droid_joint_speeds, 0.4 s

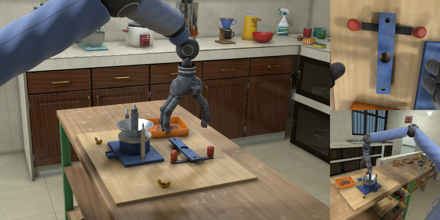R joints 124 18 -128 85 -67 34 -24, 872 -116 120, 0 0 -100, -100 5 0, 122, tips 0 -73 177, 15 71 178, -15 72 178. Torso joints 548. Base. Camera 207 -1338 616, 41 86 -30, 90 -43 2

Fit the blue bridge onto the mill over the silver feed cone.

[-0.09, 0.01, -0.03, 0.05, 0.10, -0.10, 0.07, 0.37, 0.000, 0.022, 0.001, 0.000, -0.038, 0.000, 0.000, -0.038, 0.000, 0.002, 0.000, 0.000, 0.000]
